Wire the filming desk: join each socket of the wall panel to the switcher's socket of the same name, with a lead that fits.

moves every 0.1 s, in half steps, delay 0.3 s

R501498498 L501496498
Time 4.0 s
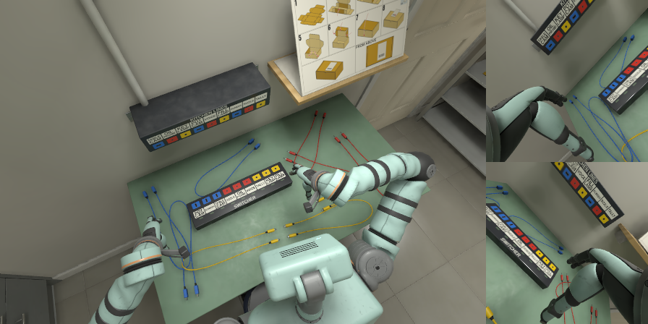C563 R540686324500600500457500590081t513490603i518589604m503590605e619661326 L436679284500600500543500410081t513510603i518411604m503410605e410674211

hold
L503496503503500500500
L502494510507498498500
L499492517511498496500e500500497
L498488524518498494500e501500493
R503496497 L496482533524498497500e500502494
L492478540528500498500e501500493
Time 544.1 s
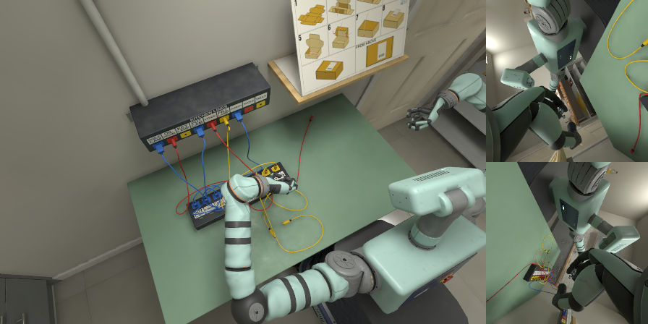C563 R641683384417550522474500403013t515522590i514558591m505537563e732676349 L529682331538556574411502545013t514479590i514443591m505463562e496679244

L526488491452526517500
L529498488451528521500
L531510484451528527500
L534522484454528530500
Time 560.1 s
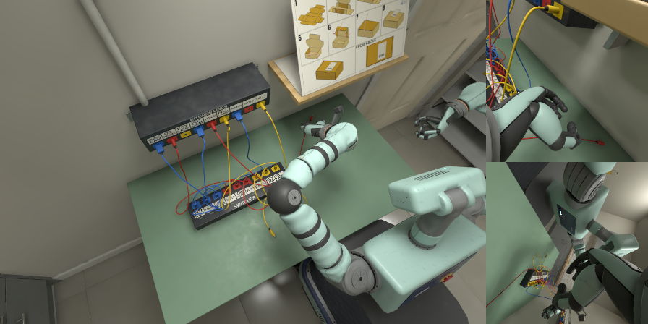C563 R646684375416550523474500403013t515522590i514558591m505537563e737673337 L563697395528556578593465492013t514479590i514443592m506464562e525656308

L519576586504532527500
L513576581501530524500
L509576573502526520500
L505570556504518514500
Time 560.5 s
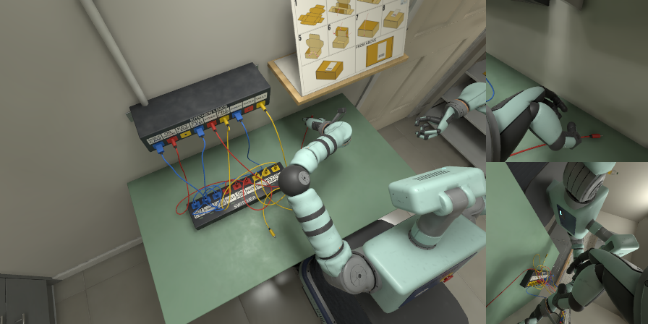C563 R646684375416550523474500403013t515522590i514558591m505537563e737673337 L571715414533562571594486469013t514479590i514443592m506464562e534669322

L502560538504510508500
L499542520502506504500
L498524506
L497508500
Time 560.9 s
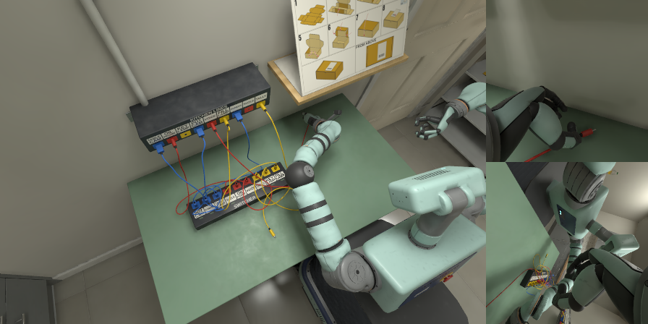C563 R646684375416550523474500403013t515522590i514558591m505537563e737673337 L574732429536567565588499453013t514479590i514443592m506464562e541683330

hold
hold
hold
hold
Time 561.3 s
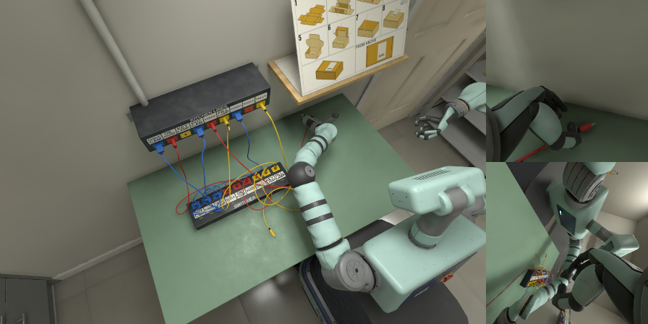C563 R646684375416550523474500403013t515522590i514558591m505537563e737673337 L574737431536567565587500452013t514479590i514443592m506464562e542686331

R497496497 L495496496
R494498495 L494496495
hold
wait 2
L503506505500498500500
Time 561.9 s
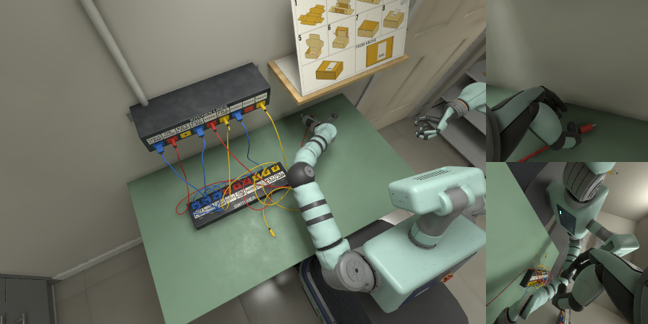C563 R645684375416550522474500403013t515522590i514558591m505537563e737673338 L573737431536567565588500452013t514479590i514443592m506464562e541686331

L509516518
L515530528500496500500
L519540537
L518540531503496500500
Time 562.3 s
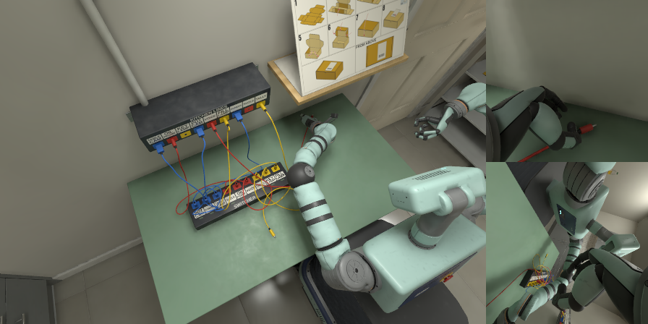C563 R645684375416550523474500403013t515522590i514558591m505537563e737673337 L574739432535567565588500452013t514479590i514443592m506464562e544688332

L512534520
L505522509
L502512501
L500504497
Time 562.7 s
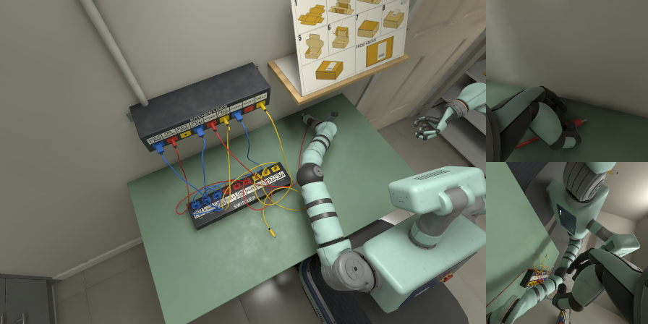C563 R646684375416550522474500403013t515522590i514558591m505537563e737673338 L578748440534567566589500455013t514479590i514443592m506464562e555699335

hold
hold
Lt500498500i500503500
Lt500500501i501505500
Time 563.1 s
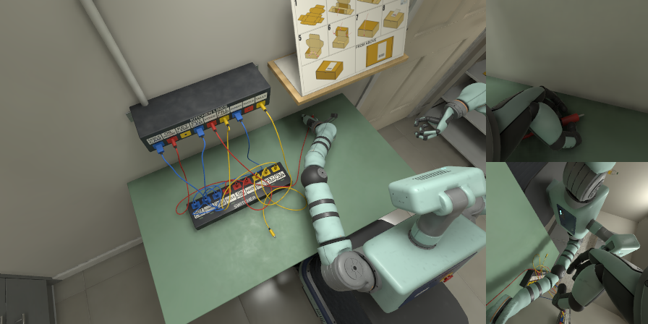C563 R646684375416550523474500403013t515522590i514558591m505537563e737673338 L578750441534567567589500455013t514479590i514443591m506464562e556701335

hold
Li501505500
Li500505500
Li500505500
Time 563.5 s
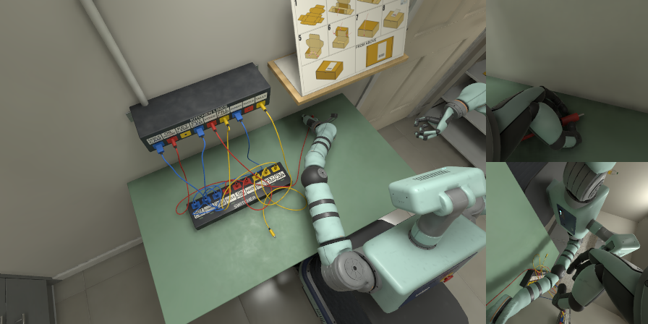C563 R646684375416550523474500403013t515522590i514558591m505537563e737673338 L578750441534567567589500455010t515478590i515447591m506464562e556701335

Li500505500
Li500505500
Li500505500
Lt499499500i500501500
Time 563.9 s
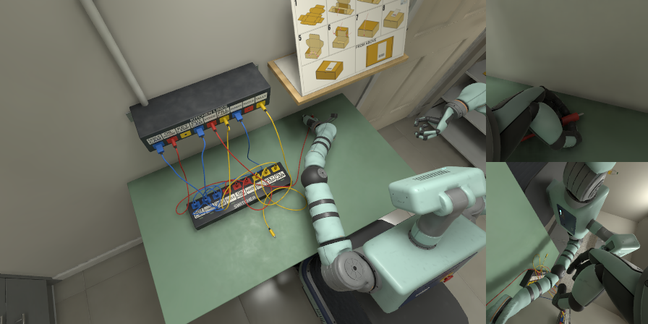C563 R646684375416550522474500403013t515522590i514558591m505537563e737673338 L578750441534567567589500455008t515478591i515452592m506464562e556701335

Lt500491497i501506496m500500499
Lt501484493i503511491m500500497
Lt502480490i504516487
Lt501484492i503514489
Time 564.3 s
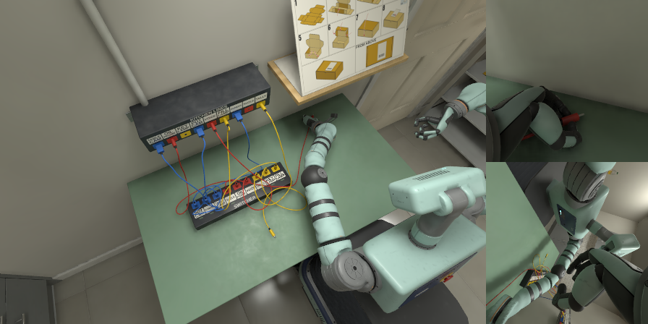C563 R646684375416550523474500403013t515522590i514558591m505537563e737673338 L578750441534567567589500455005t515477590i516455592m506464562e556701335

Lt501483491i504516488m500500497
hold
hold
Lt501483490i504516487m500500498
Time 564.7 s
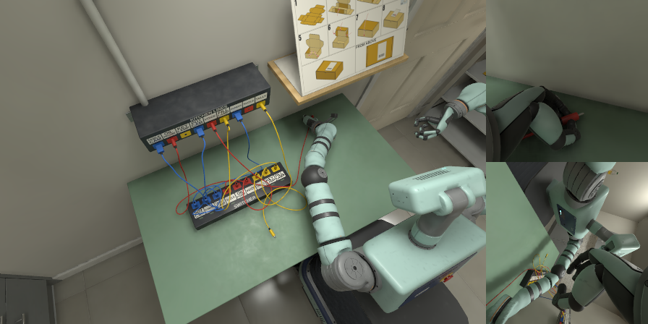C563 R646684375416550523474500403013t515522590i514558591m505537563e737673338 L578750441534567567589500455003t515475590i516455591m506462560e556701335

hold
hold
L498490496m500500498
L498480496
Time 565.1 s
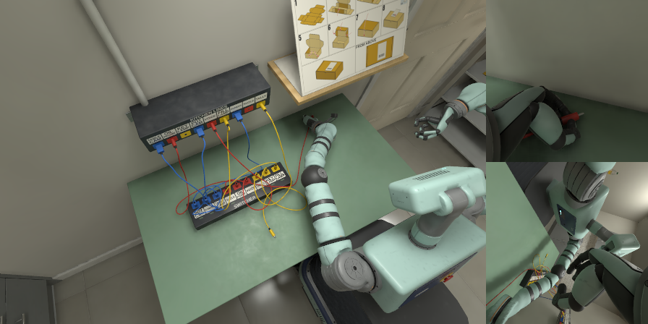C563 R646684375416550523474500403013t515522590i514558591m505537563e737673338 L578750441534567567589500455004t515474590i516455592m505461558e556701335

L500462494500498500500t500488493i503513490m500500498
L499444489t501490494i503512491m500500498
L498434475498494496500t500494497i502509494m500500498
L498428459498486493500t500495497i502508494m500500498
